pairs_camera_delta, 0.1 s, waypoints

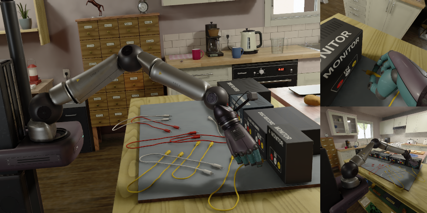R 294 176 1076, 45 81 37, 13 35 -93, 1, tips 18 34 106, 19 56 108, 7 45 62, -10 43 56, -22 42 51. Base. Camera 547, -8 -96 -28

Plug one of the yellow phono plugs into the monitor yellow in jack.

position x=+16 y=+18 z=-3 rotation rx=+0.4 ry=+3.4 rz=+1.2 grip=-1 thumb thumb_x=+1 thumb_y=+6 thumb_z=-3 index index_x=+1 index_y=-6 index_z=-4 middle middle_x=+0 middle_y=+0 middle_z=+0 ring ring_x=+0 ring_y=-1 ring_z=+1 little little_x=+0 little_y=+0 little_z=+0 | base forward=+0 left=+0 turn_left=+0.0
